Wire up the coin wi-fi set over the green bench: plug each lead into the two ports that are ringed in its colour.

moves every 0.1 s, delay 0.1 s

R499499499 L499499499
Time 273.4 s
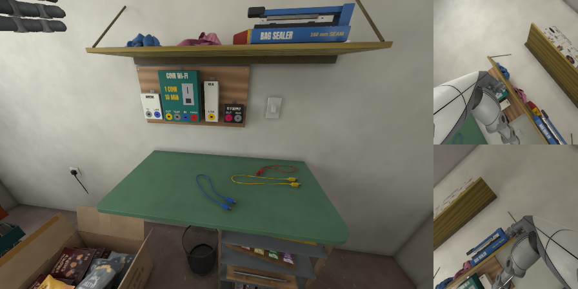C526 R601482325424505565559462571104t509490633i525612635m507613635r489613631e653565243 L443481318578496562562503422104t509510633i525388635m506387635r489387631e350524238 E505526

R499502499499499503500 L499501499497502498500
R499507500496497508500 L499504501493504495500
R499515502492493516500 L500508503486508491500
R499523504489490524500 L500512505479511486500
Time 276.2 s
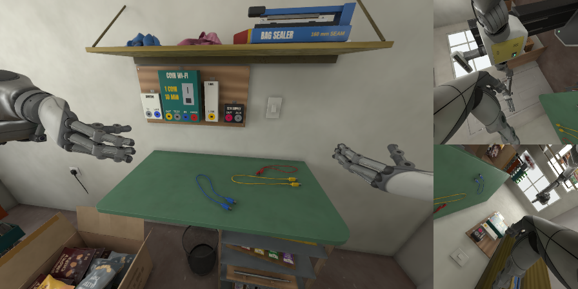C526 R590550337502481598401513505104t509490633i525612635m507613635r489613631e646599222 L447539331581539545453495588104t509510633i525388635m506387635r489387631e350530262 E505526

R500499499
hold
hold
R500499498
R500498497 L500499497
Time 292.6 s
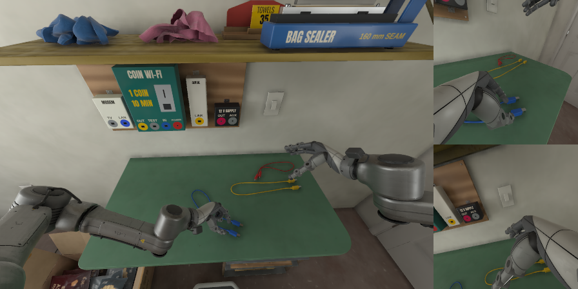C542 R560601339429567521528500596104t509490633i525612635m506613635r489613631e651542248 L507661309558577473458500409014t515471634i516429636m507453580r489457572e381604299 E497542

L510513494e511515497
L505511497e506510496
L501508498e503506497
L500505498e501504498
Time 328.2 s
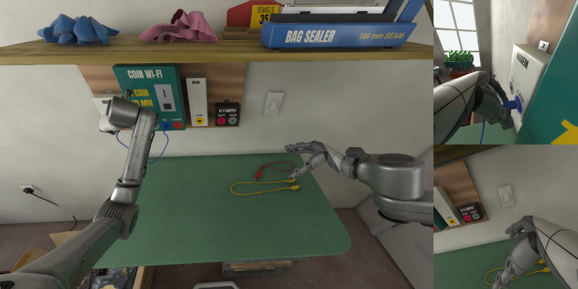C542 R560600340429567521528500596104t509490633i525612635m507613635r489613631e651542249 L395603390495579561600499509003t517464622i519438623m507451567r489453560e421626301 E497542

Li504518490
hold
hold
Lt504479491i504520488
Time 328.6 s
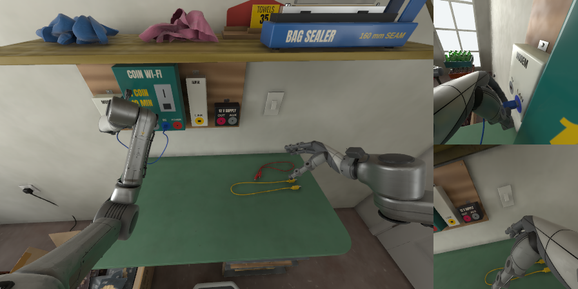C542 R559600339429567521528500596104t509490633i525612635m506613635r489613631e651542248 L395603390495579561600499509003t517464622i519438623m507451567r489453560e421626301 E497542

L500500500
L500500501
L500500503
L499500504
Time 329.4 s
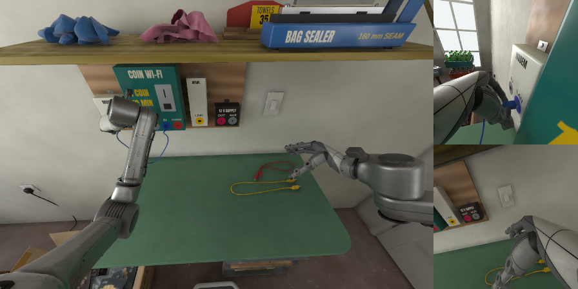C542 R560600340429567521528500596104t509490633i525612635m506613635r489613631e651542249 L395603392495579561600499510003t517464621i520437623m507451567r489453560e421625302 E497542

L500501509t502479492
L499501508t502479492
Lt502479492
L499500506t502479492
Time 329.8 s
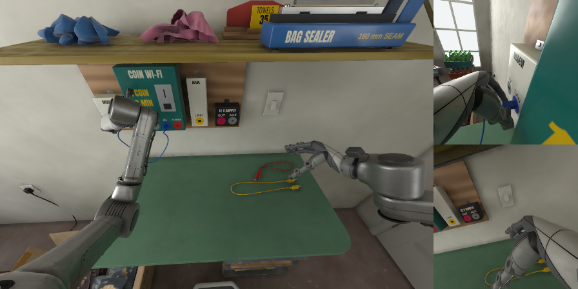C542 R560600340429567521528500596104t509490633i525612635m507613635r489613631e651542249 L395603393495579561600499510003t517464621i520438623m507451567r489453560e421625303 E497542

Lt502479492
Lt502478492
Lt502478492
Lt502478492
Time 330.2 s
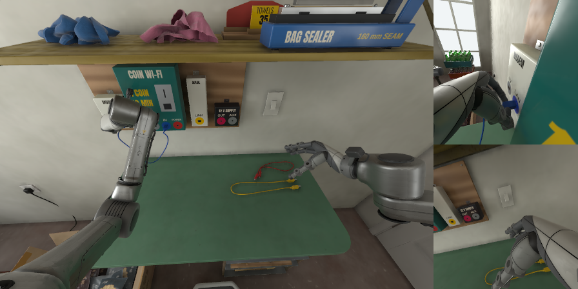C542 R560600340429567521528500596104t509490633i525612635m506613635r489613631e651542250 L395603393495579561600499510003t517464621i520438623m507451567r489453560e421625303 E497542

Ri499500500m500495500r500499500 Lt502479492
Ri496500500m499469495r499481501 Lt502479492
Ri494500500m499443473r499449488 Lt502478492
Ri493500499m500446455r500435456 Lt502478492
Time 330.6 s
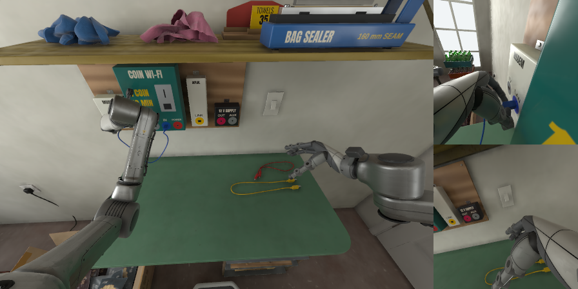C542 R560600340429567521528500596095t509490633i522612635m506591633r488600632e651542250 L395603393495579561600499510003t517464621i520438623m507451567r489453560e421625303 E497542

Rm501470454r501455447 Lt502478492
Rm501491473r502484460 Lt502479492
Rr501498484 Lt502478492
Rm500500497r501499493 Lt502478492
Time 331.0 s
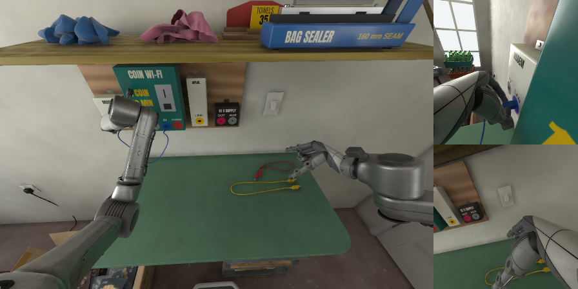C542 R560600340429567521528500596072t509490633i517608636m507547582r489543578e651542250 L395603393495579561600499510003t517464621i520438623m507451567r489453560e421625303 E497542

Rr500501495 L499501500500500500500t502478492
Rm500500499 Lt502479492
Lt502479491
L499500502t502479492
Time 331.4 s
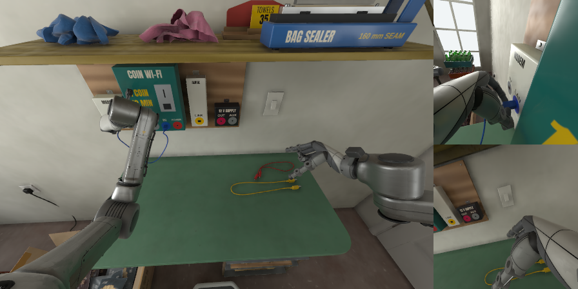C542 R560601340429567521528500596072t509490633i516608636m507547580r489544572e651542249 L395603392495579561600499510003t517464621i520438623m507451567r489453560e421625302 E497542

L499499499t502479492
Lt502478492
Lt502478491
Lt502478491
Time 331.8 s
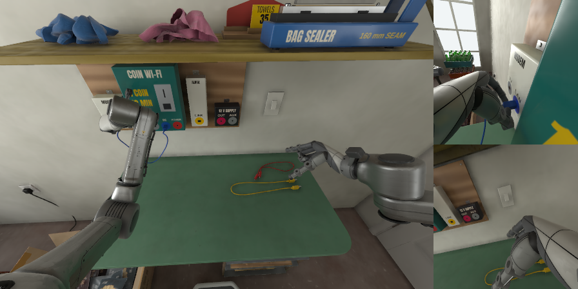C542 R560601340429567521528500596072t509490633i516608636m506547580r489544571e651542248 L395603391495579561600499510003t517464622i520438623m507451567r489453560e421625302 E497542

Lt502479491
L499499498t502478491
Lt502478491
Lt502478491
Lt502478491
R499499499501499500500t501505501i499500500 Lt501487496i501513494
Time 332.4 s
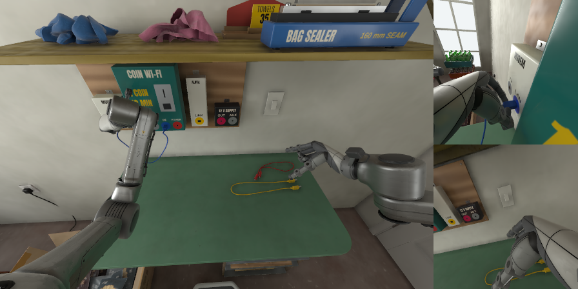C542 R559601339429567521528500596072t509490633i516608636m506547580r489544571e651542248 L395603391495579561600499510003t517464622i520438623m507451567r489453560e421625301 E497542

R497500501503495499500t501508501i500497500 Lt500498499i500502499
R495502504505491499500t502510501i500493500 Lt500501500i501500500
R493504509508485498500t501510500i500491500 L499500499i501499500
R491506512511481498500t502510500i500491500 L499499500t500500499
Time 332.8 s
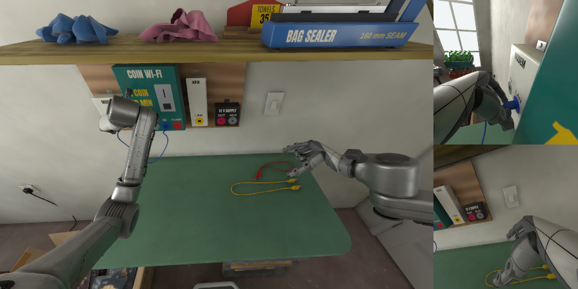C542 R558602341427567517519495598059t510500634i516601636m506547580r489544571e651546249 L395603391495579561600499510006t517466622i520436624m507451567r489453560e421625301 E497542

R490507513512478497500t502509500i500490500 L500495501t500501500i500499500
R491509512512477496500t501509500i500491500 L500490498t500504500i500496500
R493510511512476495500t502510500i500491500 L500484490t499506500i499492499m500501505r500502504
R495512510511476494500t502509500i500491500 L500480480501501500500t499504500i498493499m500502508r500501505
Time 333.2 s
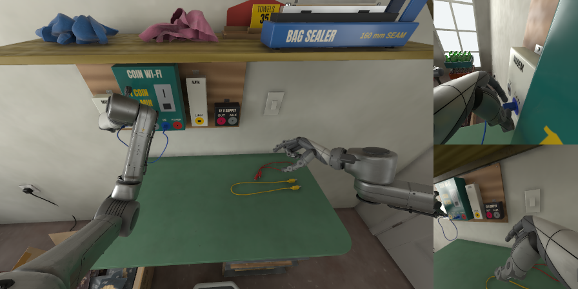C542 R554606346427568505485478596041t512511634i516589636m506547580r489544571e651557255 L395600391495579561600499509010t517468622i520433624m507451567r489453560e421624302 E497542

R497512508510476492500t501509500i500490500 L501478472503502500500i498496500m500502508r500501506
R498513507509477491500t501508500i500489499e492504530 L502482467505503502500m500500506r500501506
R499514505508477491500t501507500i500493499e491507530 L503489466510505504500m500500505r500501505e493520476
R501516504507476491500t501508500i500493500 L504496467515508507500r500502504e491528461
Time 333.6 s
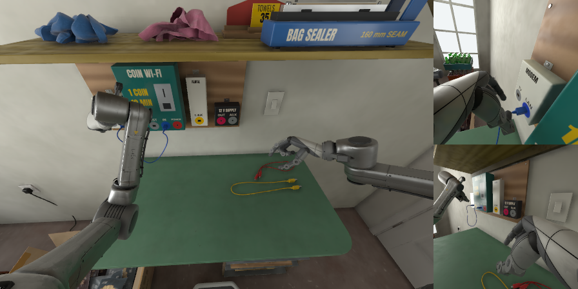C542 R553611350436576491451468581024t514522634i516577636m507547580r489544571e649559266 L396591379496575566600501506014t516471622i518427623m507453577r489455568e420625301 E497542

R502515504507476490500t500503499i501493499m500500499r500500499 L505501470518510509500e490534446
R503517503506476489500t500499500i499500500m501500500r500499500 L505506472520512510500e488537436
R504517502506476488500t500501500i499500500m500500501r500499500 L504508474521513511500e486534428
R504518501505476488500t500507499i500494499m499500500r500500499 L504509474521513512500e484529422
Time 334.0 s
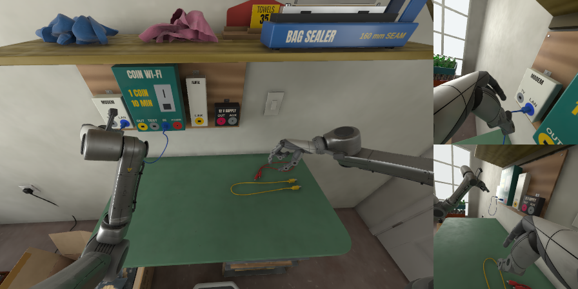C542 R555620351453586479421471554018t515526634i516573635m507547580r489543571e644562279 L399592368498554584599514493014t516471622i518427623m507453580r489457571e416639280 E497542

R505518500504476488500t500501500i500499500m499500500r500501500 L504510475520513512500e483520419
R506518499503476488500t499500500i500499500 L504511477519514513500
R507519499502476487500t500499501i500503501r500500501 L503513477518515514500
R508519499501476487500 L503516478516516515500
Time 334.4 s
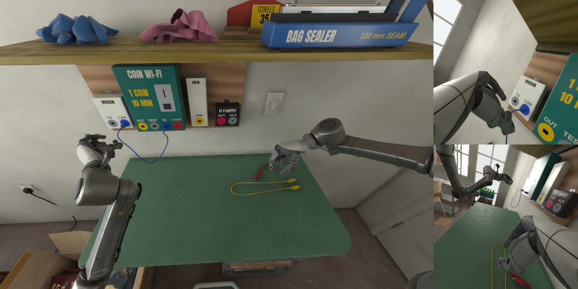C542 R559629351478593472404483521014t515529634i517571635m506547580r489544571e639564291 L401595359507530595591536482014t516471622i518427623m507453580r489457571e409649247 E497542

R508519498501476487500 L503518479514516516500m500500501
R508519498500476488500 L504521480510517517500
R509519498499476488500 L505524481504519517500
R509519497499476488500 L506524483498519515500
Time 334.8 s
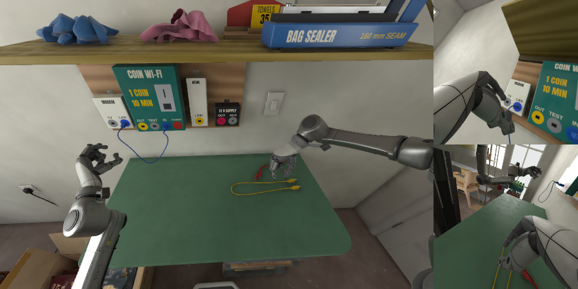C542 R565638351505595470401501486014t515529635i517572636m506547580r489543572e630566303 L404602351524518595574561470014t516471622i518427623m507453580r489457571e409649221 E497542

R509518497498476488500 L508523484491518512500
R509517497497475489500 L510520486485516508500e415451478
R508517497497475490500 L512516488481514504500e400432491
R508517498496475490500 L513513489478513500500e404420506
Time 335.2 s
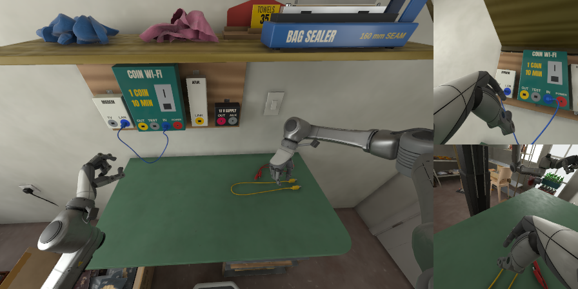C542 R571646350531591473414515451014t515529635i517572636m506547580r489543572e621567313 L409612344542537583554564445014t516471622i518427623m507453580r489457571e389637208 E497542

R509516499495475490500 L515510490476512498500e418415519
R509515499495475491500 L516508490475510496500
R509514499494475493500 L516506490475509495500
R509513500493475494500 L516504489476508494500
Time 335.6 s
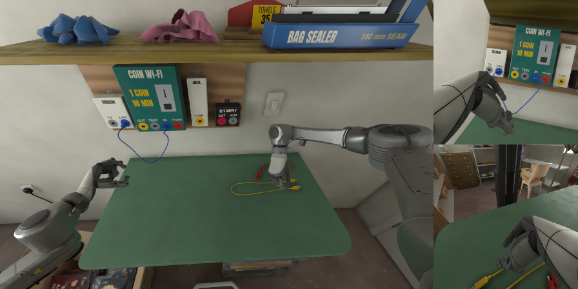C542 R576652350551584482440521423014t515529635i517572636m506547580r489543572e611569321 L416617339557559558545537419014t516471622i518427623m507453580r489457571e356604213 E497542

R508511501493474494500 L516502489478507493500
R506510501492474495500 L514502490481505493500
R505508502492475496500 L510500492485504495500
R505506504492475497500 L506499495491503497500
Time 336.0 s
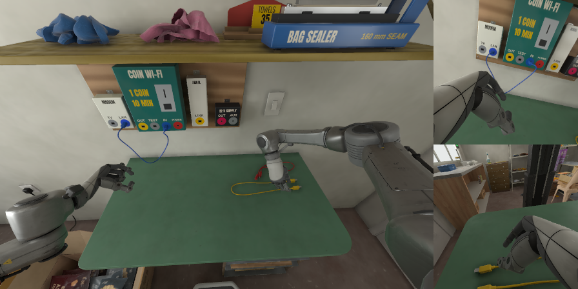C542 R580657352563578494475514404014t515529635i517572636m506547580r489543572e600572327 L423619334567566533539506408014t516471622i518427623m507453580r489457571e344579225 E497542

R505505504491476499500 L503499497496501499500
R504504504492480499500e481496509
R503502503494485499500e482492509 L501498499
R501500502496490500500
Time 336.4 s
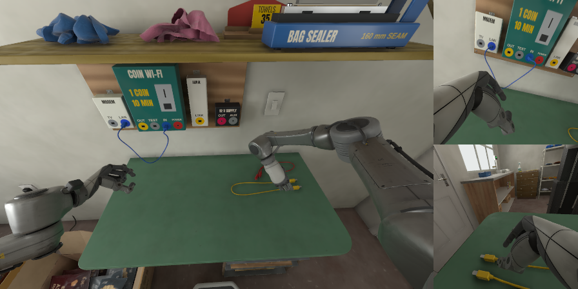C542 R582658355565576506506502400014t515529635i517572636m506547580r489543572e593571331 L424619333569567528538500407014t516471622i518427623m507453580r489457571e343572228 E497542

L501499499
hold
hold
hold
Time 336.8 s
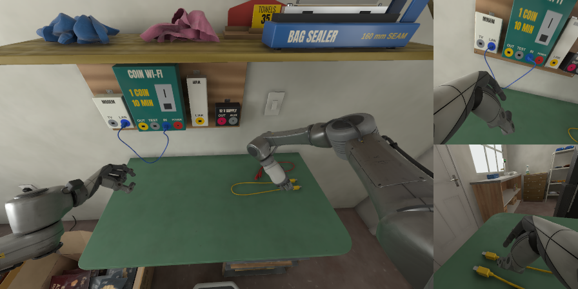C542 R582658356564576508513500401014t515529635i517572636m506547580r489543572e590570332 L424619333569567528538500407014t516471622i518427623m507453580r489457571e343572229 E497542

R501500499
hold
R502500499 L502499499
R502500499 L503498499
hold
R501500499
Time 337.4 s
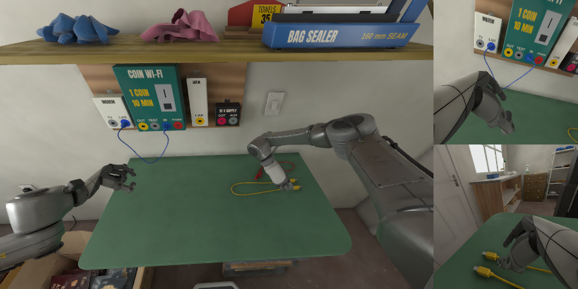C542 R583659356564577508512500401014t515529635i517572636m506547580r489543572e590570332 L424619333569567528538500407014t516471622i518427623m507453580r489457571e343572229 E497542

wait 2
R504501499
R509503499
R515505499
R518508499
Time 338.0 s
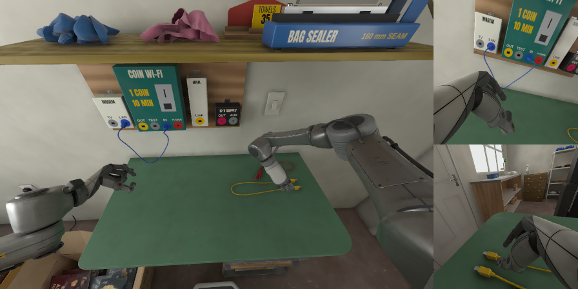C542 R584659356564577508512500401014t515529635i517572636m506547580r489543572e591570332 L424619333569567528538500407014t516471622i518427623m507453580r489457571e343572229 E497542

R518511499
R516513500
R511512500
R506511499
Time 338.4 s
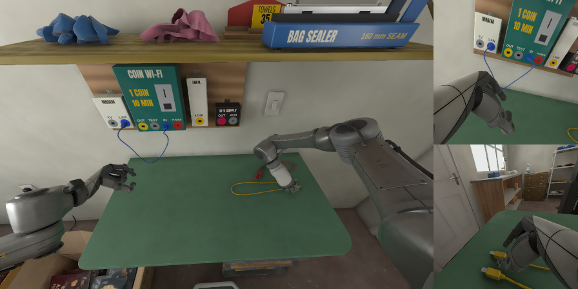C542 R591664356564577508512500401014t515529635i517572636m506547580r489543572e593572331 L424619333569567528538500407014t516471622i518427623m507453580r489457571e343572229 E497542

R503508499
R501504499
R501502499
Rt500499500
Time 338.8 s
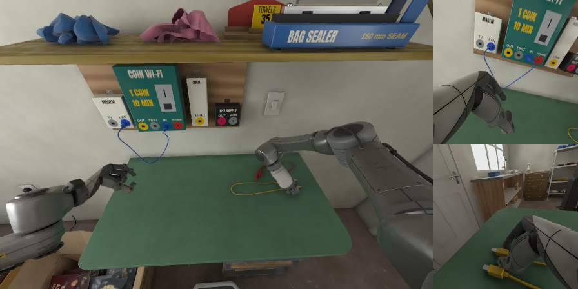C542 R593667356564576508512500401014t515530634i517572636m506547580r489543572e593575330 L424619333569567528538500407014t516471622i518427623m507453580r489457571e343572229 E497542

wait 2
Rt500501500i499498500
Rt501504500i500495500
Ri500494500
Rt501505500i501493500
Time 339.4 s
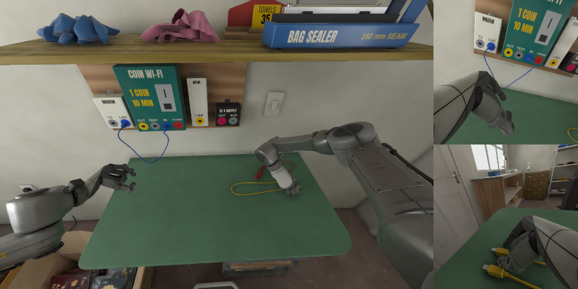C542 R593667356564576508512500401012t515530634i516570636m506547580r489543572e593575330 L424619333569567528538500407014t516471622i518427623m507453580r489457571e343572229 E497542

R501502498t501505500i501493500
Rt501506500i500493500
Rt501506500i500493500
Rt501507499i500493499
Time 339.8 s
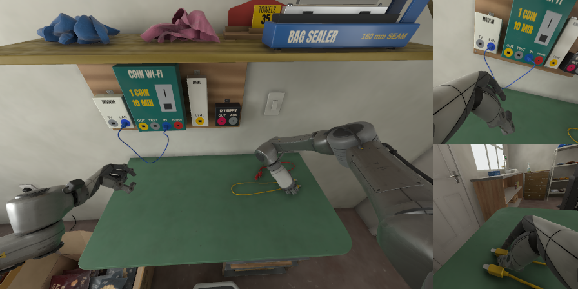C542 R593667357564576509512501401006t516533635i517562636m506547580r489543572e593575330 L425619333569567528538500407014t516471622i518427623m507453580r489457571e343572229 E497542

Ri501494498
Rt502519494i503483493m501500498r500500498
Rt503531488i505473487m501500496r500500497
Rt504536484i506468483r500500497
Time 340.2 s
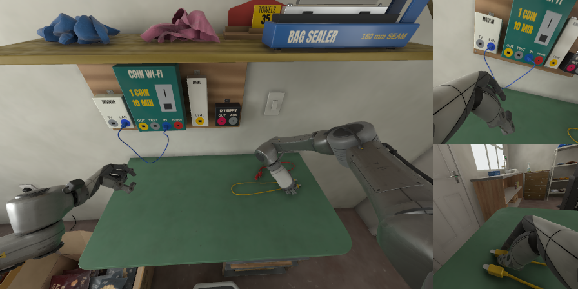C542 R593667357564576509512501401003t516534635i518558636m506547580r489543571e593575330 L425619333569567528538500407014t516471622i518427623m507453580r489457571e343572229 E497542

Rt504535484m500500497r500500497
Rt504535485i506468483m500500497r500500497
Rt504534485m500500497r500500497
Rt504534485m500500497r500500497
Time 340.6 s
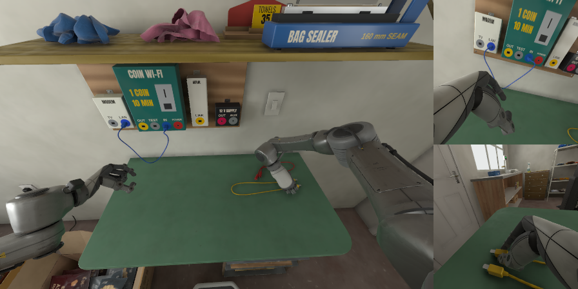C542 R593668356564576508512500401001t516536635i518558636m507547575r489544567e593575330 L424619333569567528538500407014t516471622i518427623m507453580r489457571e343572229 E497542

Rt504534485m500500497r500501497
Rt504534485m500500497r500501497
Rt504534485m500500497r500501497
Rt504534485m500501497r500501498
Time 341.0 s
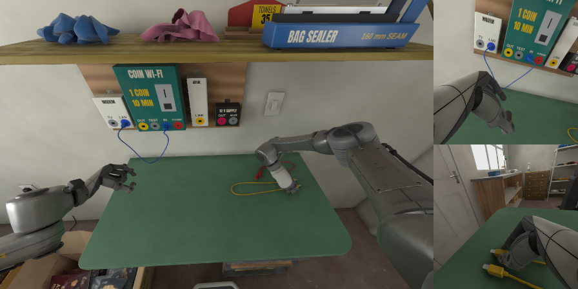C542 R593668356564576508512500401001t516536635i518558636m507547571r489544563e593575330 L424619333569567528538500407014t516471622i518427623m507453580r489457571e343572229 E497542

Rt504534485
R501498498t504534485m500501499r500502499
R501495498t504534485
R501489499t504533486i506469484
R501484499t503525491i504476489m500501499
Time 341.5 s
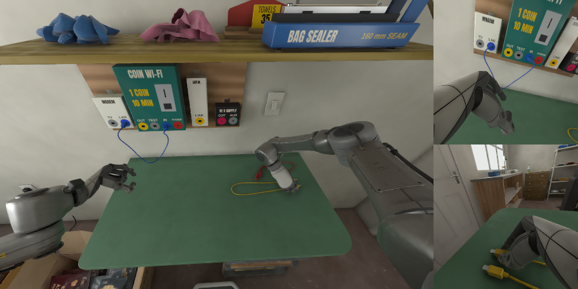C542 R593667356564577508513500401002t516536634i518558636m507548568r489547560e593574330 L424619333569567528538500407014t516471622i518427623m507453580r489457571e343572229 E497542

R501484499t502517495i503484494r500500499
R501488499t502517495
R501493499t502517495
Rt502517494i501483493
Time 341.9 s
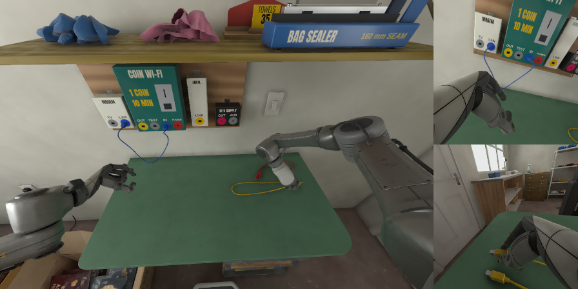C542 R593661356564577508512500401003t516535635i519559636m507549567r489547560e595570330 L424619333569567528538500407014t516471622i518427623m507453580r489457571e343572229 E497542

hold
R500500499
hold
hold
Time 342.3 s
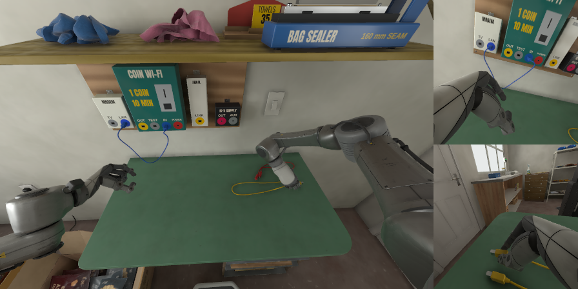C542 R593661356564577508512500401003t516535634i517558636m507549567r489547559e595570330 L424619333569567528538500407014t516471622i518427623m507453580r489457571e343572229 E497542

R496496497500497503500
R489493495500494507500
R480488492500491511500t503520494i503482493r500500501
R473484489500489515500t503523492i504479491
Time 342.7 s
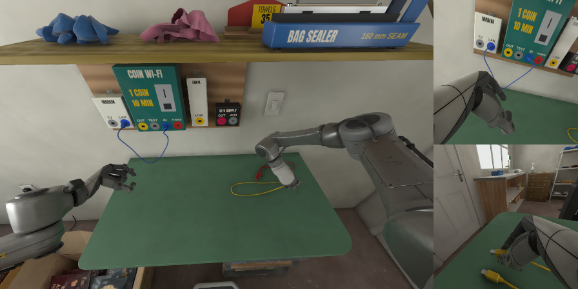C542 R589659355558581512518501402003t516535634i517558636m507549567r489547559e597567330 L424619333569567528538500407014t516471622i518427623m507453580r489457571e343572229 E497542

R467481489500487519500t504526491i505476489
R463479490500486521500t504529489i506472487
R459477492501487522500t504532487i506470485
R457476494502488522500t505534485i507467482
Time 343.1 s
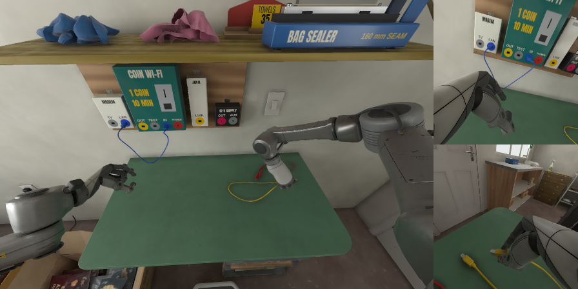C542 R573651352531593521536509407002t516536634i517558636m507549567r489547560e603559327 L424619333569567528538500407014t516471622i518427623m507453580r489457571e343572229 E497542

R455476496503489522500t505534485
R453475498504489523500t505534485
R452475500505490523500t505534485e506490496
R451475501506492522500t505534485e503492498
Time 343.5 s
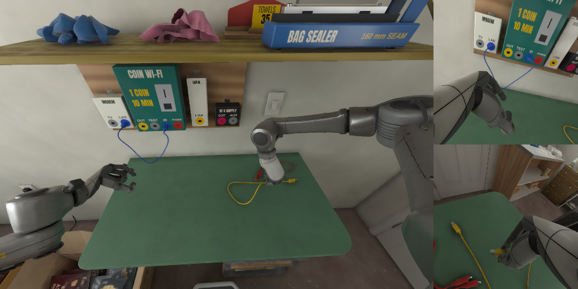C542 R552641351495596529545528415002t516536634i518558636m507549567r489547560e608553325 L424619333569567528538500407014t516471622i518427623m507453580r489457571e343572229 E497542

R451475504507493522500t505534485e501495499
R451475506508493521500t505534485e500499500
R452475508509494521500t505534485e500503500
R452475509510495521500t505534485e499502501
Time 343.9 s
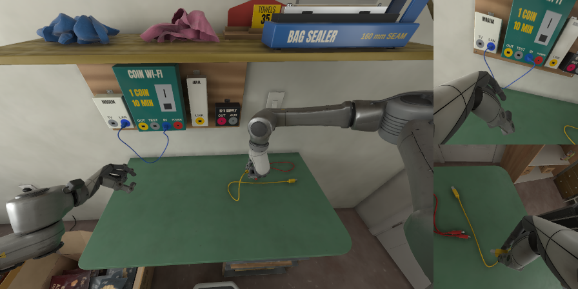C542 R529630353464586537542550424002t516536634i518558636m507549567r489547560e608550325 L424619333569567528538500407014t516471622i518427623m507453580r489457571e343572229 E497542

R453475511512495520500t505534485e498502502
R453475513514495519500t505534485
R455476515516496519500t505534485
R456475517518497518500t505534485
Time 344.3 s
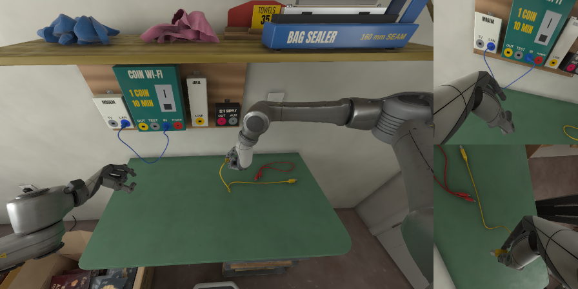C542 R508619359440565547530573438002t516536634i518558636m507549567r489547560e606551326 L424619333569567528538500407014t516471622i518427623m507453580r489457571e343573229 E497542

R460476519519497517500t505534485
R463477521521497516500t505534485
R469480522522496514500t505534485
R474481523523497512500t505534485
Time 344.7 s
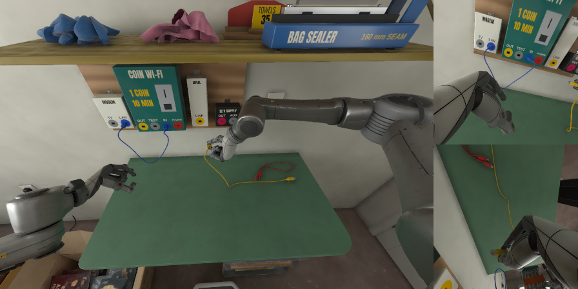C542 R490608368426534558513592463002t516536634i518558636m507549567r489547560e603553328 L424619333569567528538500407014t516471622i518427623m507453580r489457571e343572229 E497542

R481485524521497509500t505534485
R486490525517498507500t505534485
R493497525511499504500t505534485e494507503
R497501524507500502500t505534485e492503504
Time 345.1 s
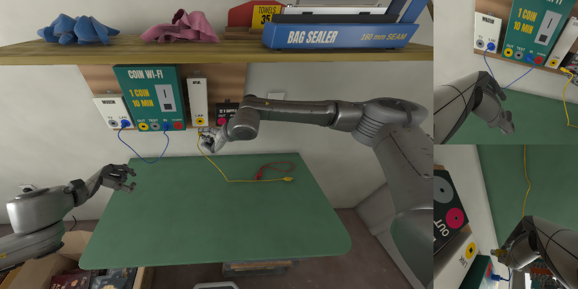C542 R481602379420509560503599490002t516536634i518558636m507549567r489547560e600557329 L425619333569567528538500407014t516471622i518427623m507453580r489457571e343573229 E497542

R500503519t505534485e494505503
R500503512t505534485e496507502
R501500506t503527490i505474488e498502501 L501498499500501500500
Rt502518494i503482492r500500499e498500501
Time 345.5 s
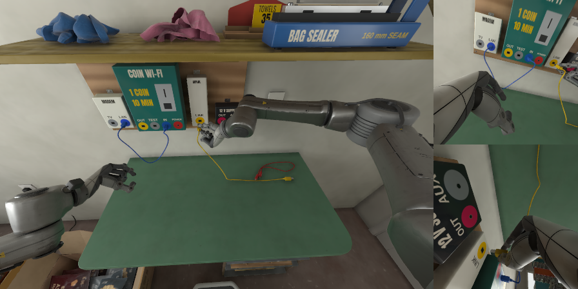C542 R481602386420505560502600494002t516536634i518558636m507549567r489547560e598558330 L425619333569567528538500407014t516471622i518427623m507453580r489457571e343572229 E497542

Rt502517495i503483494
Rt502517495
R501499499t502517495i503482493
hold
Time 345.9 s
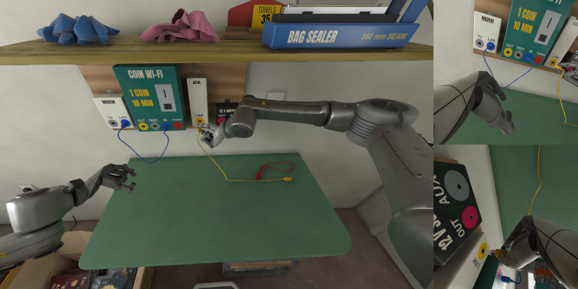C542 R481603386420505560502600494003t516535635i518559636m507549567r489547559e597558331 L425619333569567528537500407014t516471622i518427623m507453580r489457571e343572229 E497542

hold
hold
hold
R501499500
